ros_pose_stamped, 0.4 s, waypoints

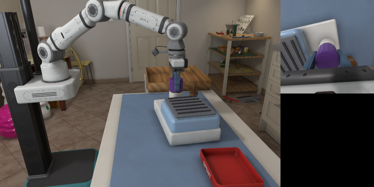R 657 -386 139, 0 1 -100, 11 99 1, 57. Base. Camera 417 -1227 444, 9 93 -37, 99 -12 -4
pose: {position: {x: 0.6569, y: -0.3855, z: 0.1388}, orientation: {x: 0.056, y: 0.998, z: 0.003, w: 0.001}}
gripper: {position: 0.0569}
base: {forward: 0.0000, left: 0.0000, turn_left: 0.000}

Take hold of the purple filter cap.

pose: {position: {x: 0.6598, y: -0.3867, z: 0.1389}, orientation: {x: 0.526, y: 0.850, z: 0.000, w: -0.004}}
gripper: {position: 0.0435}
